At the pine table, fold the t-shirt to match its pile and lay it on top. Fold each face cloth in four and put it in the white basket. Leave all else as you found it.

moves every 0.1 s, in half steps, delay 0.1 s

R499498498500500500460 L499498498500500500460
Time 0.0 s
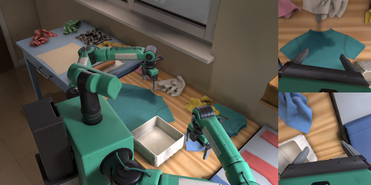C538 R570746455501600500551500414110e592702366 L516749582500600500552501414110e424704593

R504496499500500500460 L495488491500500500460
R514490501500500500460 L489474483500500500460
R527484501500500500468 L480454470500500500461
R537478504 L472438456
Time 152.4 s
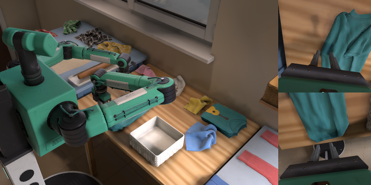C538 R453750527500600501569501428032e529678477 L478766589500600500569500428033e388706611

R520488476 L509520492
R509492485
R502496493 L500500500
hold
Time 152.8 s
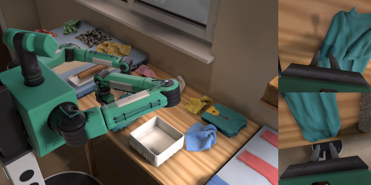C538 R457748522500600501569501428032e532676470 L480771588500600500569500428033e390709610

hold
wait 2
L499502498
L499508498
L500516497
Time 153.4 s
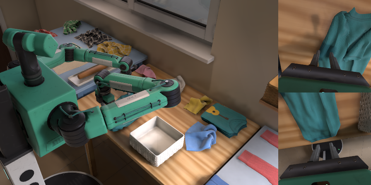C538 R457748522500600500569500428032e532676470 L480771588500600500569500428033e390709610

L500520497
L499520498
L499520498
L499516498
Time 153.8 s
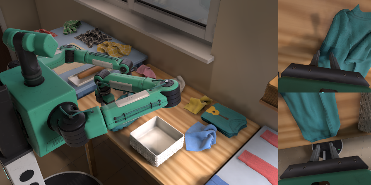C538 R458748522500600500569500428032e532676470 L480775588500600500569500428033e390711609

L499510498500500500497e505502496
L499504498500500500509e502496499
hold
hold
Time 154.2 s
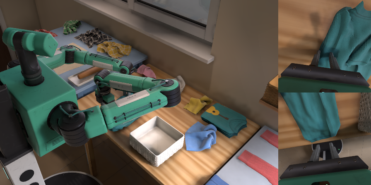C538 R457748522500600500569500428032e532675470 L480778588500600500569500428032e390712609

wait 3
L499502498
L500504500
hold
hold
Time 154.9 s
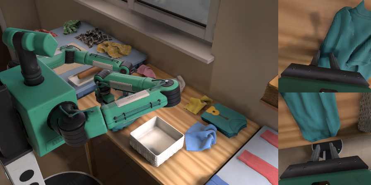C538 R457748522500600500569500428032e532676470 L480778588500600500569500428032e390712609

L499504498
hold
L499504498
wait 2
L499504498500500500490
L499504498500500500490
L499504498501500502490
L499504498501500502490
